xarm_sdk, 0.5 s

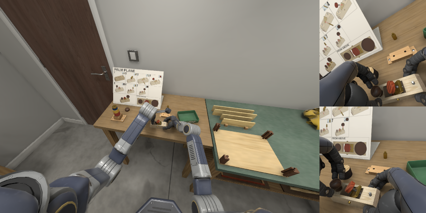R 570 22 23, 6 67 -74, 100 -8 1, 32, tips 15 23 124, 24 70 126, 6 70 125, -10 43 56, -22 42 51. L 571 107 62, 0 -1 -100, -98 -22 0, 28, tips 15 -25 124, 24 -68 126, 6 -68 125, -10 -40 65, -22 -39 58. Base. Head 6 43. Camera 115 9 625, 73 8 -68, 11 -99 0
right.set_servo_cartesian([569.9, 22.1, 23.0, 179.4, -42.3, 86.0])
right.set_gripper_position(282)
right.move_thumb(15.2, 23.3, 124.1)
right.move_index(24.0, 69.9, 125.6)
right.move_middle(6.2, 70.5, 125.3)
right.move_ring(-10.4, 43.1, 55.6)
right.move_little(-22.0, 41.5, 50.7)
left.set_servo_cartesian([571.4, 107.0, 61.6, -180.0, -0.7, -77.5])
left.set_gripper_position(244)
left.move_thumb(14.7, -25.2, 124.4)
left.move_index(24.3, -67.7, 125.6)
left.move_middle(5.7, -68.0, 125.2)
left.move_ring(-9.7, -40.2, 65.3)
left.move_little(-21.7, -39.5, 57.6)
base.move(0.0, 0.0, 0.0)
head.move(6.1, 43.1)

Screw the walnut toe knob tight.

right.set_servo_cartesian([569.8, 21.5, 20.3, 179.8, -42.2, 85.6])
right.set_gripper_position(149)
right.move_thumb(19.0, 57.2, 112.0)
right.move_index(21.6, 51.8, 120.5)
right.move_middle(5.7, 55.0, 119.6)
right.move_ring(-10.7, 42.6, 55.9)
right.move_little(-21.6, 41.5, 50.8)
left.set_servo_cartesian([572.4, 106.2, 61.2, -179.8, -0.3, -44.6])
left.set_gripper_position(154)
left.move_thumb(15.3, -31.5, 123.9)
left.move_index(23.3, -63.0, 125.1)
left.move_middle(6.2, -64.1, 124.7)
left.move_ring(-9.8, -40.2, 66.0)
left.move_little(-20.8, -39.5, 59.9)
base.move(0.0, 0.2, 0.0)
head.move(6.0, 43.1)
